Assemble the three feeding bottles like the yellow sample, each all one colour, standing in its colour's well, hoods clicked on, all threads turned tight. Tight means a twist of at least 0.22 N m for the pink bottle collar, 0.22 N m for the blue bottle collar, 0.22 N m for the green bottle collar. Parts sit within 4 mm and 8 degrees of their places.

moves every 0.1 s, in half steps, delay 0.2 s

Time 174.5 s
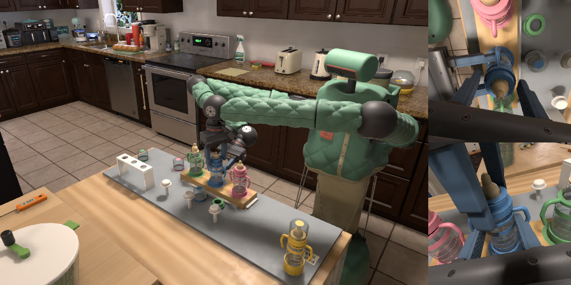C526 R496656502439530427423500564048e476614653 L497648503500600501422501438060e617587461

L504496500500390500500e491474527
L503496501500388500500
L503494501500388500500
L503496501500390500500e488472535
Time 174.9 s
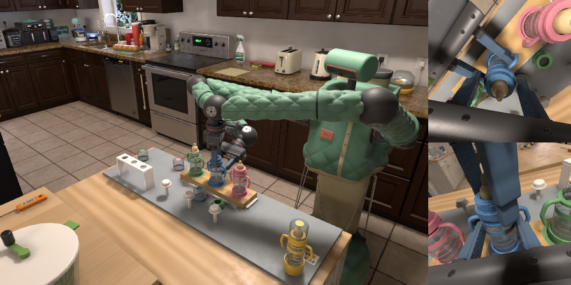C526 R496656502439530427423500564048e476614653 L497647502500600501492501400060e619579466

L503496501500388500500
L503496501500386500500
L504496498500388500500
L502496499500388500500e485470547
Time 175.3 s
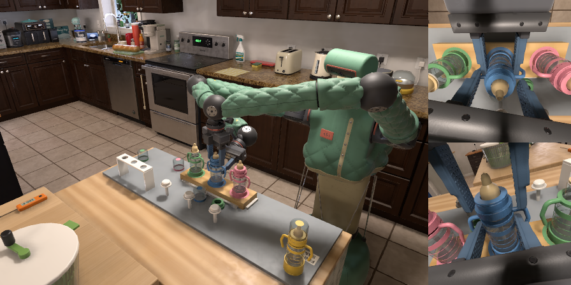C526 R496656502439530427423500564048e477614653 L497647503500600501567501426060e619570472

L503496501500388500500
L503494501500388500500
L504496500500390500500
L504496498500400500500
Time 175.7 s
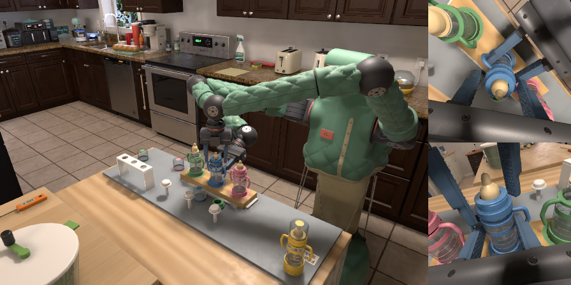C526 R496656502439530427423500564048e476614653 L497647503500600501600500500060e620560482

L503496501500418500500e481504520
L503494501500444500500
L504498498500474500500
L504498500500494500500
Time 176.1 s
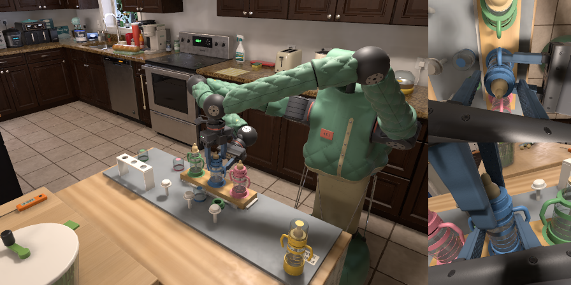C526 R496656502439530427423500564048e476614653 L497647503499600500578500563060e619554490

L503498501
L503496501500500500482
hold
hold
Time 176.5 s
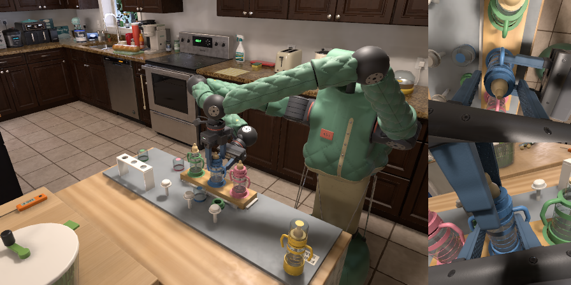C526 R496656502439530427423500564048e476614653 L497647502500600500573500568060e619554491

hold
L504498500500526500500
L503498501500570500500
L504498498500600500500
